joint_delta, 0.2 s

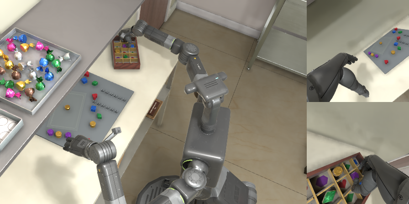R joints 92 67 -77 57 65 -63 32, 577 -648 48, 0 0 -100, 78 -63 0, 17, tips 17 25 107, 17 69 108, 6 43 74, -10 41 65, -22 40 58. L joints 99 58 -49 105 88 -88 30, 495 238 267, 6 -17 -98, -94 33 -11, 96, tips 15 12 123, 21 -106 124, 4 -106 125, -13 -107 122, -28 -104 102. Torso joints 207. Base. Camera 217 907 1495, 5 -63 -77, -96 -24 13

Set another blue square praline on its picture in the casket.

R528513483575498467529501t500500500i500500500m500500500r500499500l500500500 L495502499502499504499500 T502 B500500500
